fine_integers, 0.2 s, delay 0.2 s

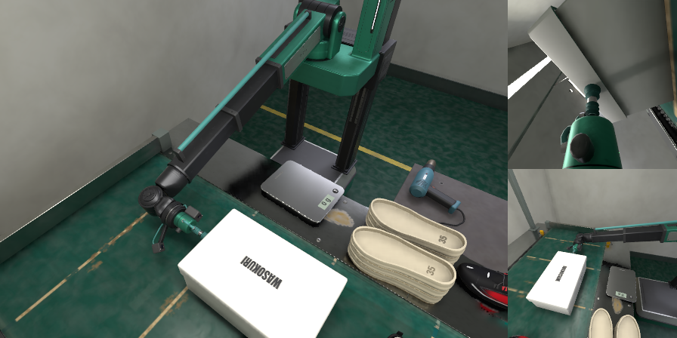R 911 200 881, 0 100 0, -32 0 -95, 0. Camera 1179 543 1547, -56 -42 -71, -60 80 0
91143,20013,88072,-15572,2598,2591,0

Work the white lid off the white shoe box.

91157,19664,87758,-15573,2593,2599,0
